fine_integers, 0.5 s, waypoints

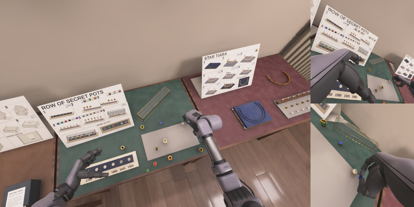R 486 -318 40, 0 0 -100, 97 26 0, 0, tips 15 34 109, 22 55 110, 5 44 65, -12 41 58, -27 38 53. L 368 170 237, 8 -90 -43, -95 -20 22, 96, tips 15 12 123, 26 -105 124, 5 -106 125, -16 -106 122, -40 -102 103. Base. Head -17 60. Camera 223 -20 877, 47 -15 -87, -30 -96 0
48602,-31827,4044,19086,24890,-28,19,1536,3408,10860,2154,5468,10984,500,4386,6496,-1160,4139,5768,-2723,3790,5285,36837,17034,23662,17466,-12292,8722,9600,1506,1196,12310,2592,-10542,12444,500,-10619,12530,-1612,-10633,12168,-3973,-10204,10318,0,0,0,-3004,10505

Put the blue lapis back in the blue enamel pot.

36608,-32806,4568,19107,24955,-2,29,1666,4126,10497,2153,4904,10659,500,4485,6306,-1154,4189,5659,-2728,3910,5162,36860,17024,23751,17497,-12302,8713,9600,1500,1194,12310,2592,-10540,12445,500,-10616,12531,-1611,-10632,12169,-3972,-10201,10319,8,-10,0,-3000,10505
